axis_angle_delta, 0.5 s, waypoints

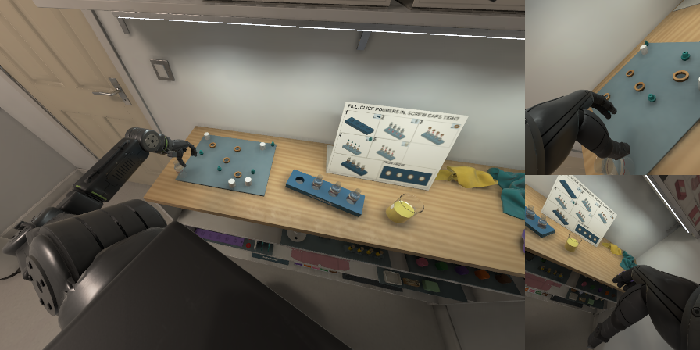R 308 -477 1174, 0 0 -100, 100 0 0, 81, tips 13 -10 103, 18 89 104, 3 90 105, -11 90 102, -24 88 86. L 371 556 954, 2 -6 -100, -98 -20 -1, 50, tips 13 -8 104, 20 -70 105, 5 -71 105, -8 -34 55, -18 -32 50. Base. Head 32 52. Camera 114 41 1473, 52 33 -78, 53 -85 0

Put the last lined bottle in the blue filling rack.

right position: 0.0 0.0 0.0; rotation: -0.84 0.53 -0.12 0.1
left position: -3.7 4.5 1.3; rotation: 0.49 0.22 0.84 6.5; gripper: 5.0; thumb: 0.0 0.0 0.0; index: 0.0 0.0 0.0; middle: 0.0 -0.1 0.0; ring: 0.0 0.0 -0.1; little: 0.0 0.0 0.0
base: 0.0 0.0 0.0
